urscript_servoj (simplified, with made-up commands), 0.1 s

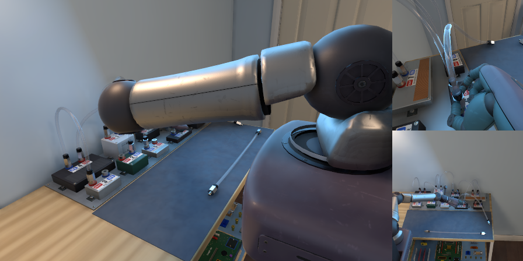R joints -11 102 -71 68 37 19 122, 639 -401 60, 59 -40 -70, -50 -86 7, 6, tips 18 32 107, 18 61 108, 7 46 62, -10 44 55, -22 42 50. Torso joints 756. Base. Camera 81 360 451, 46 -79 -40, -87 -49 -3
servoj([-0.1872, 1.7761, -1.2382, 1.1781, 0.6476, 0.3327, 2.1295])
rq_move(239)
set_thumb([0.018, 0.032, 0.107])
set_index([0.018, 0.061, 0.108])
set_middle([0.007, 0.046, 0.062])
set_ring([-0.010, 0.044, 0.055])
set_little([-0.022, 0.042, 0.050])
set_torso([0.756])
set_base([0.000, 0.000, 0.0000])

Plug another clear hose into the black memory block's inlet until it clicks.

servoj([-0.1844, 1.7805, -1.2403, 1.1727, 0.6478, 0.3324, 2.1329])
rq_move(255)
set_thumb([0.018, 0.043, 0.099])
set_index([0.020, 0.049, 0.101])
set_middle([0.007, 0.046, 0.061])
set_ring([-0.010, 0.044, 0.054])
set_little([-0.022, 0.043, 0.050])
set_base([0.000, 0.000, 0.0001])
